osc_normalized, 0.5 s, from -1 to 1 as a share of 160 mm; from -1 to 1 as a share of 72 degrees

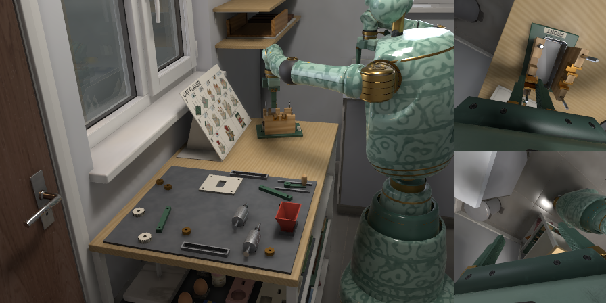R 323 -464 208, 1 0 -100, -86 50 0, 110. L 585 -34 116, 0 0 -100, -54 84 0, 23. Base. Camera -279 1610 772, 51 -75 -43, -84 -54 -5

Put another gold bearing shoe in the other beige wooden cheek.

[0.000, 0.000, 0.000, 0.000, 0.000, 0.000, -1.00, 0.003, 0.004, -0.071, 0.000, 0.000, 0.000, 1.00, 0.000, 0.000, 0.000]
